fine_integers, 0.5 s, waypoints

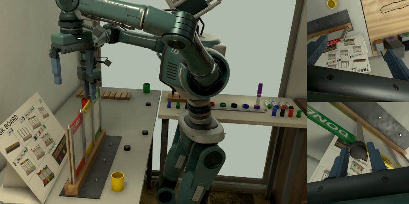R 457 -23 282, 0 0 -100, -54 84 0, 36. L 496 355 489, 0 0 -100, 70 71 0, 110. Base. Camera 449 1257 763, -19 -91 -37, -98 19 3
45737,-2343,28213,8800,-30133,-25,3579,49624,35461,48913,11957,29018,-34,11000,0,0,0

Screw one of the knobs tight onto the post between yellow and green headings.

45749,-2322,28251,64,-31406,-46,2479,49623,35449,48945,11961,29013,-35,11000,-4,-6,-2
